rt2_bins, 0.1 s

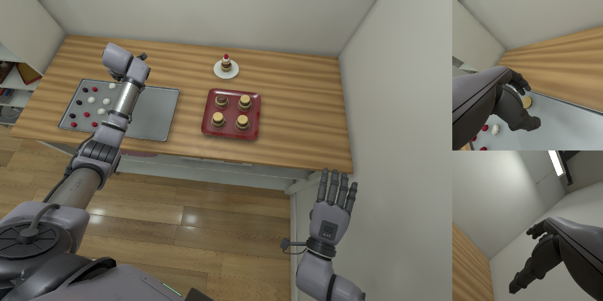R 416 -173 1003, 90 -3 -43, 42 30 86, 96, tips 15 -12 123, 26 105 124, 5 106 125, -16 106 122, -40 102 103. L 526 640 885, 0 -1 -100, -34 -94 1, 59, tips 15 -10 124, 24 -83 125, 5 -83 125, -11 -40 66, -27 -38 59. Base. Camera 209 26 1524, 32 17 -93, 46 -89 0

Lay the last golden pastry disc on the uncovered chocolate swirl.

0 128 128 128 128 128 128 0 128 128 128 128 128 128 128 128 128 128 128 128 128 128 128 123 142 122 127 128 140 99 128 128 128 128 128 128 128 128 128 128 128 128 128 128 128 128 128 128
